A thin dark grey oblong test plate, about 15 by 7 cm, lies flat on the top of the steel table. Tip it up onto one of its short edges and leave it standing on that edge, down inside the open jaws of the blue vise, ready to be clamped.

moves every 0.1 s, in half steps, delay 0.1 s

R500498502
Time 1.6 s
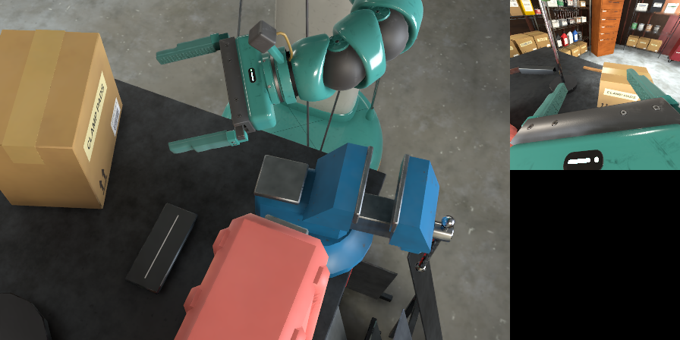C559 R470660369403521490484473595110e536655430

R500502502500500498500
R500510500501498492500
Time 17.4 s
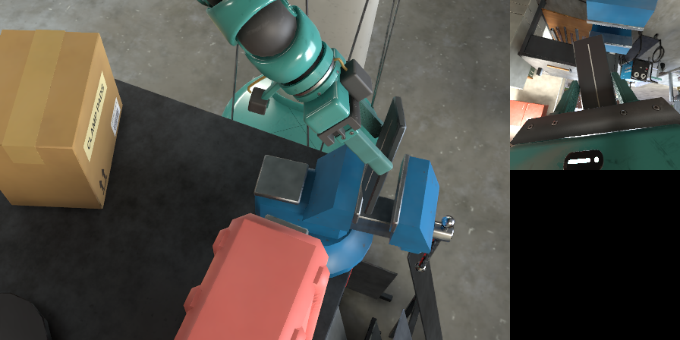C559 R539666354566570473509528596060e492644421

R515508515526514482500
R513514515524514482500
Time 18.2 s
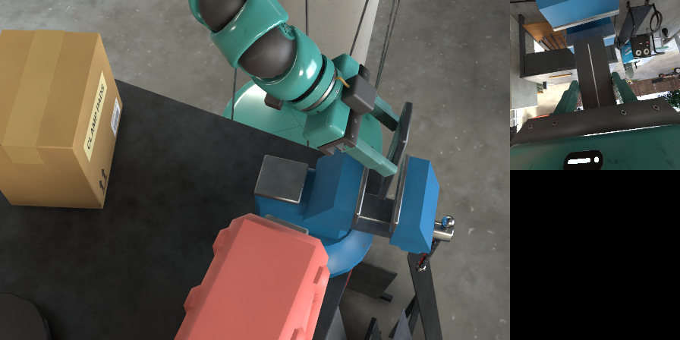C559 R544670357574565481525500597060e494645423

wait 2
R498494504
hold
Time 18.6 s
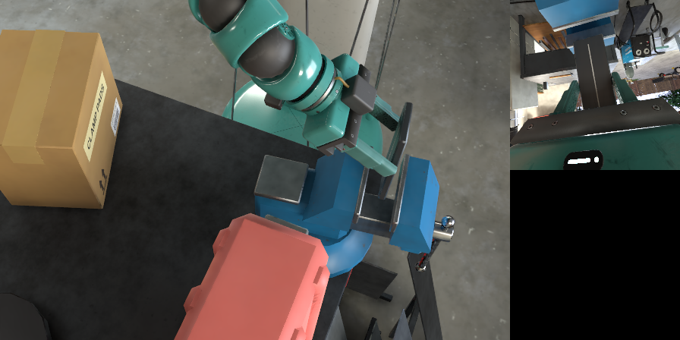C559 R543670357574565481525500597060e494645423

hold
hold
R500512502e489520493
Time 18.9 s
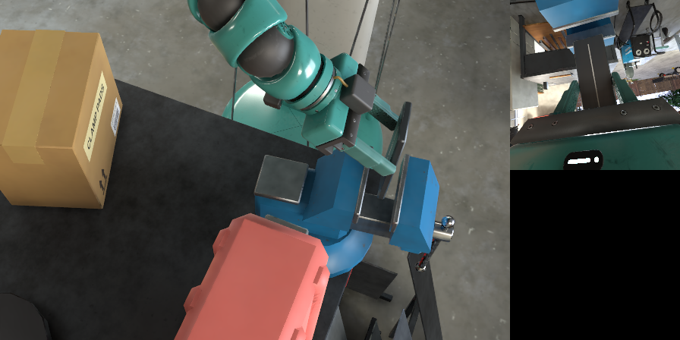C559 R543670357574565480525500597060e494645423

R500532502500498500500e481538492
R500550504e484546495
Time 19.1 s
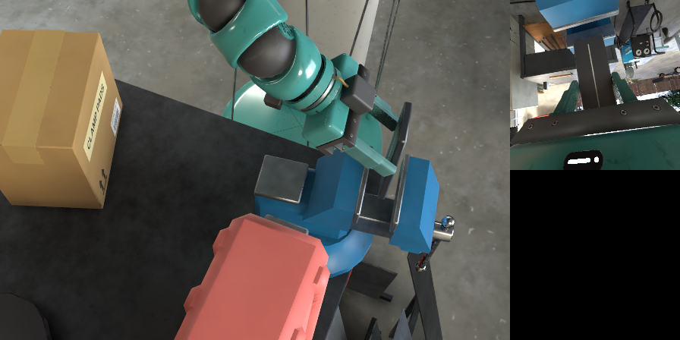C559 R543670357574565480525500597060e493646422

R502556504
R500560504
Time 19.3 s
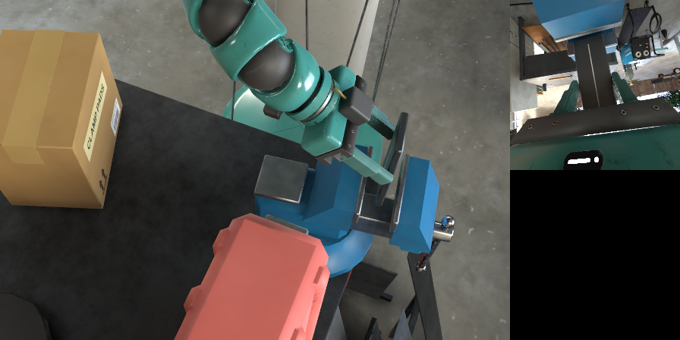C559 R543675357574565481525500597060e492651422

R500552504
R500540504
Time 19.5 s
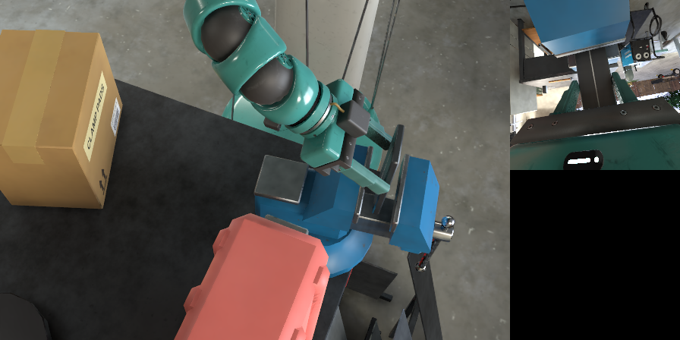C559 R543683357574565482524500597060e491656423

R500530504
R502516502
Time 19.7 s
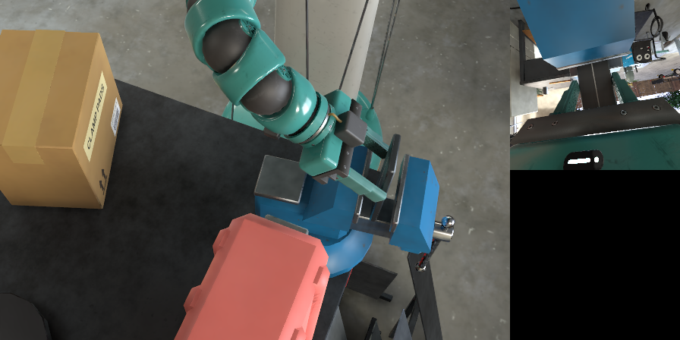C559 R543689357574565481525500597060e490660423

R502508502
hold
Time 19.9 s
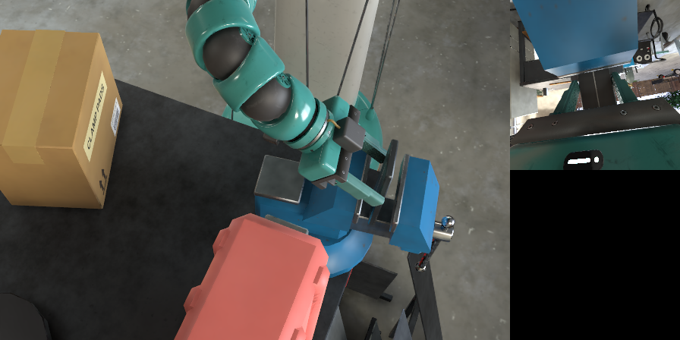C559 R543692357574565481525500597060e490662423

hold
hold
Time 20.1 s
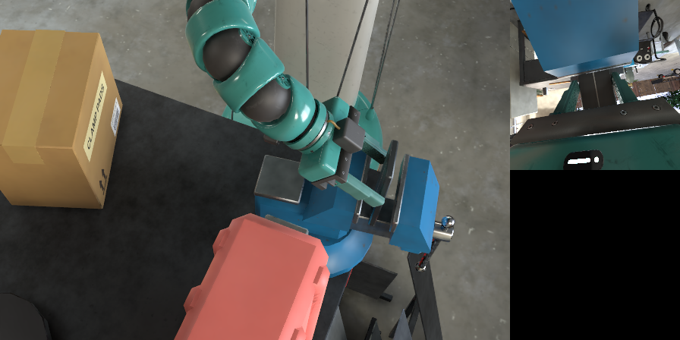C559 R543692357574564481525500597060e490662423

R502506502500500502522
R502508502
R502510502
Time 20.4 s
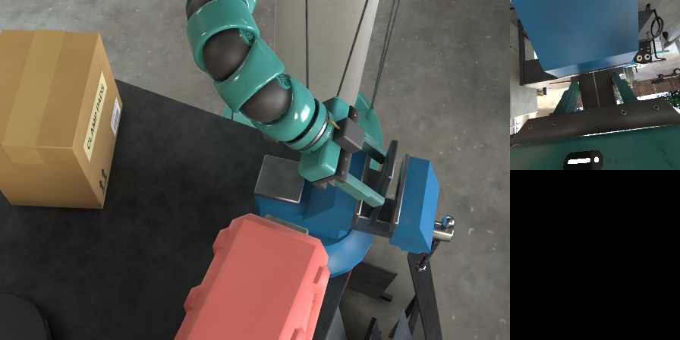C559 R543692357574564481525500597060e490662423

R502512502
R502508502
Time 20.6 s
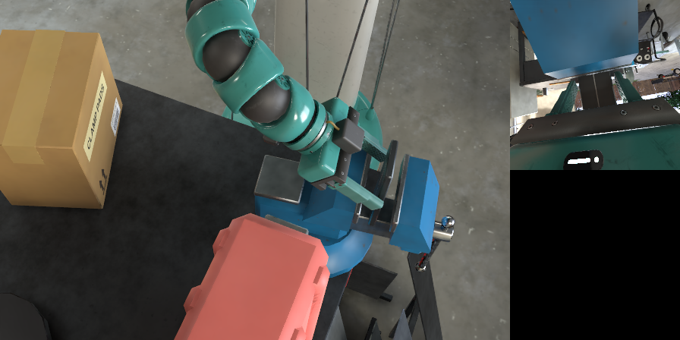C559 R543693357574565481525500597068e490663423

R500502502
hold
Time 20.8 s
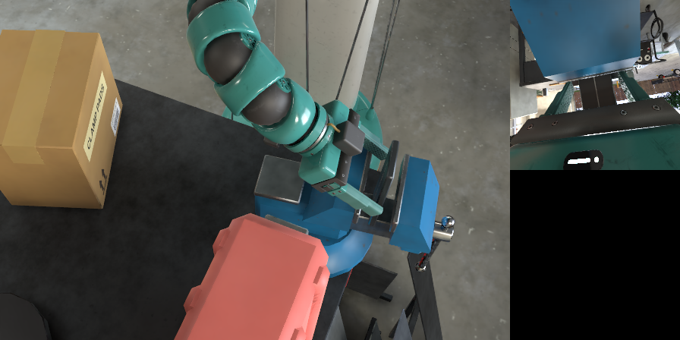C559 R543694357574565481525500597082e490663423

hold
R500500502
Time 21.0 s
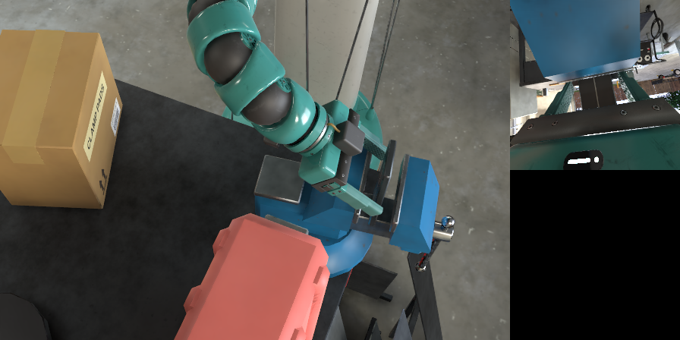C559 R543694357574565481524500597082e490664423

hold
R500498502
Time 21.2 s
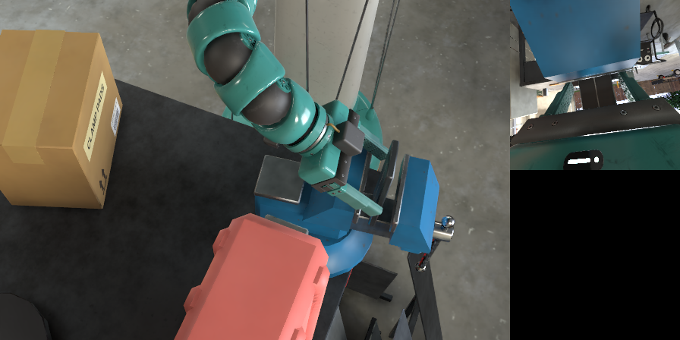C559 R543694357574565481525500597082e490664423

R494490503
R485482507
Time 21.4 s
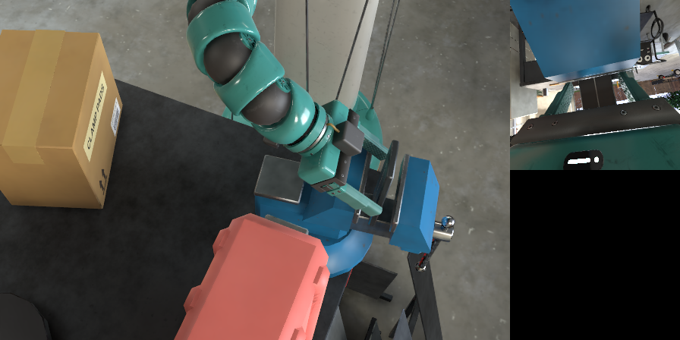C559 R543694357574565481525500597082e489664423

R473468510
R463456513e464484499
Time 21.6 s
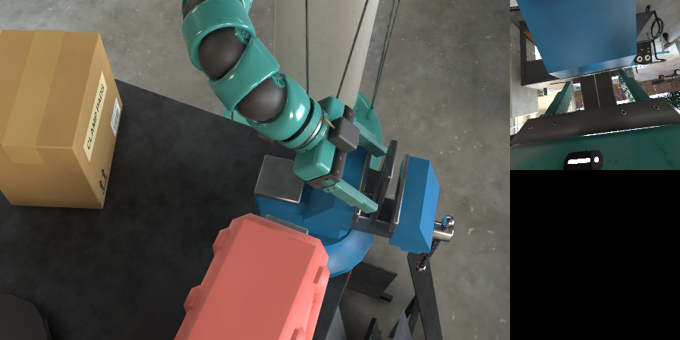C559 R541692358574565481525501597082e488663424

R457450514
R457452512
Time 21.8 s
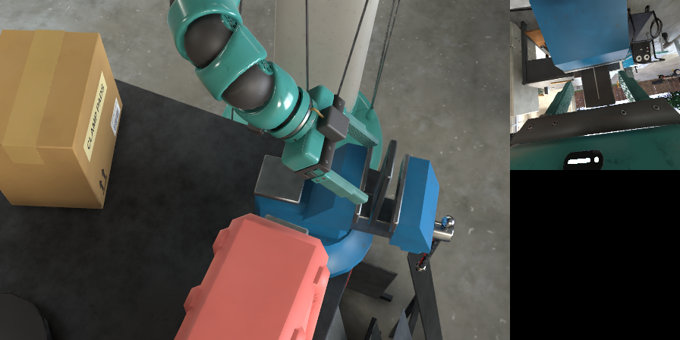C559 R536687359573565481525500597082e485661424

R469462509
R481474508e480490496
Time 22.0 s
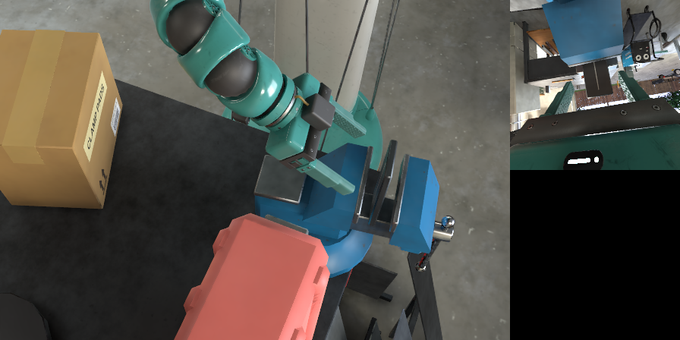C559 R532682360573565480525501597082e481659424

R493486507e486498495
hold
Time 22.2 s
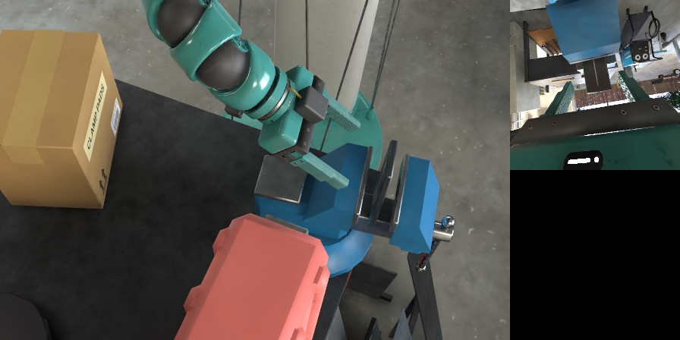C559 R530680361573565481525501597082e479657424

hold
hold
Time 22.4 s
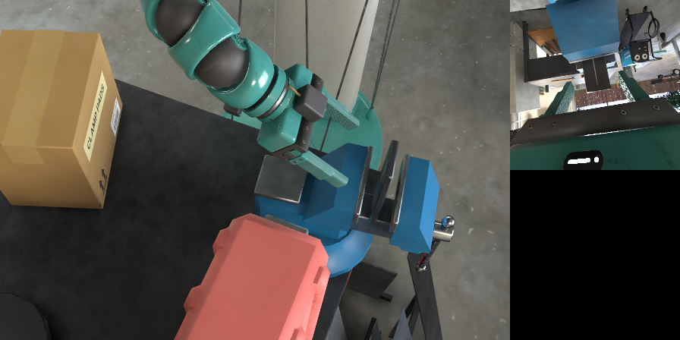C559 R530680361574565481524500597082e478657424

hold
hold
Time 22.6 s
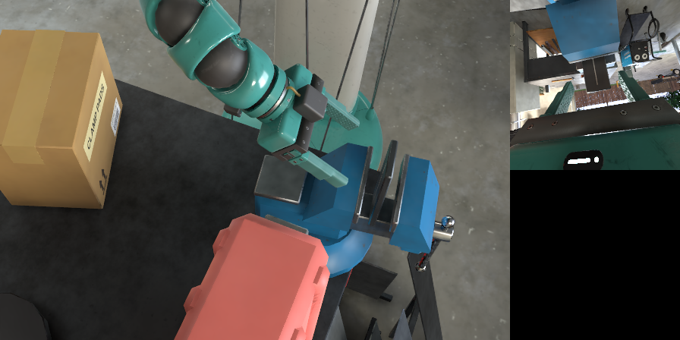C559 R530680361574565481524500597082e478657424

hold
R502500500
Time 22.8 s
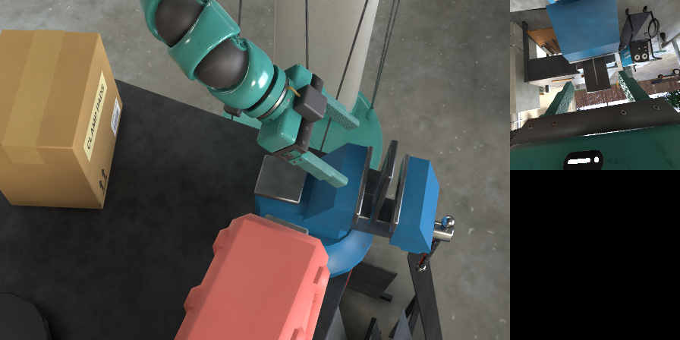C559 R530680361574565481525500597082e478657424

hold
hold
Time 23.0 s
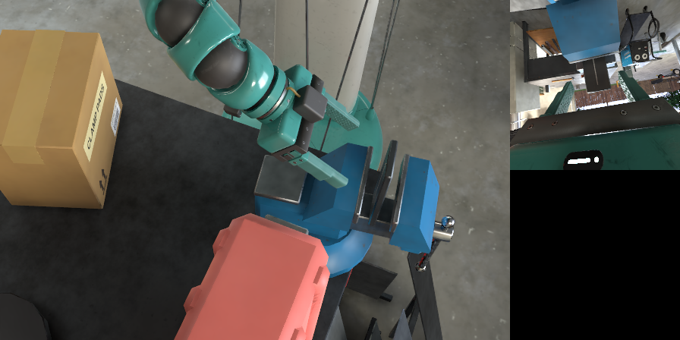C559 R530680361574565481525500597082e478657424

hold
hold
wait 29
done
